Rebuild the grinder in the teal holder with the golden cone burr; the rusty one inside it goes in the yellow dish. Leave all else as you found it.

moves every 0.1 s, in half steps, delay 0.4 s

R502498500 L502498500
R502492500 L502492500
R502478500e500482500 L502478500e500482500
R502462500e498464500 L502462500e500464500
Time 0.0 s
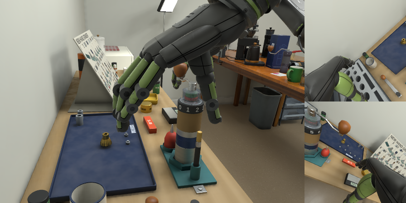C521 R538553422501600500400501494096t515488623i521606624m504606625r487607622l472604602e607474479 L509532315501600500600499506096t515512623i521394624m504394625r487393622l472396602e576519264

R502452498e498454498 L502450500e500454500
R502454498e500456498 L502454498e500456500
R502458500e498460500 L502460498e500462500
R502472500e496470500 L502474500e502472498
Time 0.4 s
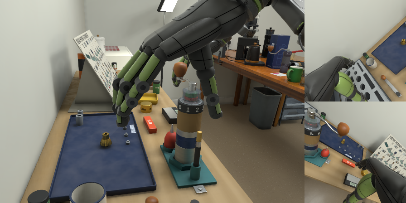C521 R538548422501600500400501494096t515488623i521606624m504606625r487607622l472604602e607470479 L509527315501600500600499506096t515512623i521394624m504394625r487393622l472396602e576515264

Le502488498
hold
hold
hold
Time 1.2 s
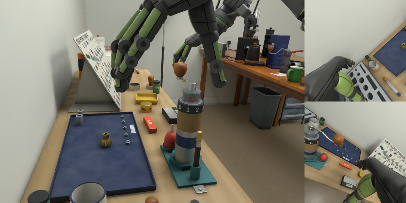C521 R538540422501600500400501494096t515488623i521606624m504606625r487607622l472604602e607462479 L509519315501600500600499506096t515512623i521394624m504394625r487393622l472396602e576507264

Lm502500500r501561474l505549500
Li502500500r502553453l507561474
Lr499527452l504541454
Lr501505472l501513463
Lr501501493l500500482
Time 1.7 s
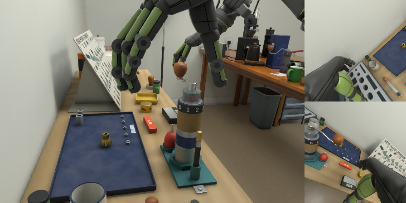C521 R538540422501600500400501494096t515488623i521606624m504606625r487607622l472604602e607462479 L509519315501600500600499506096t515512623i523395624m505394625r490433616l474420609e576507264

Lr501500498
Lr501500498l501499497
Ri501500500r500494501l500499500 Ll501500498
Ri502500500m501500500r500467498l502482507
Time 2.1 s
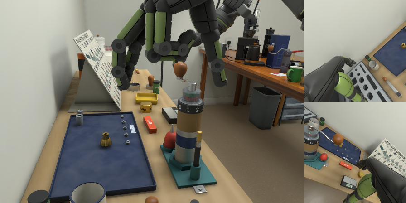C521 R538540422501600500400501494096t515488623i521606624m504606625r487607622l472604602e607462479 L509519315501600500600499506096t515512623i524395624m506394625r490460569l478461562e576507264

Rm502500500r502439474l505451500
Rm502500500r502447453l507439474
Ri501500500r504473453l505459452
Rr502494474l503487463
Rr500499492l500500483
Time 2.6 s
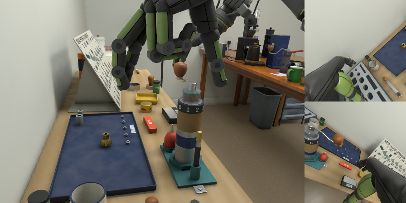C521 R538540422501600500400501494096t515488623i523605624m505606625r486567616l473580609e607462479 L509519315501600500600499506096t515512623i524395624m506394625r491460567l479461560e576507264

Rr500500495l500501494
B500498502
Rr500500498 B499491508
B498481517
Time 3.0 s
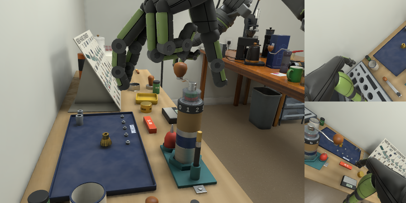C521 R538540422501600500400501494096t515488623i524605624m506606625r490540570l479538564e607462479 L509519315501600500600499506096t515512623i524395624m506394625r491460567l479461560e576507264

B496470527
B495461535
B495452542
B495446548
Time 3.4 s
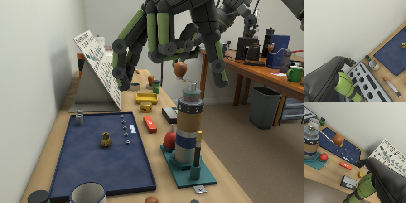C521 R536540422501600500400501491096t515488623i524605624m506606625r490540567l478539559e604462482 L510520314501600500600499508096t515512623i524395624m506394625r491460567l479461560e579507266

B495441553
B495439555
B495438556
B495439555
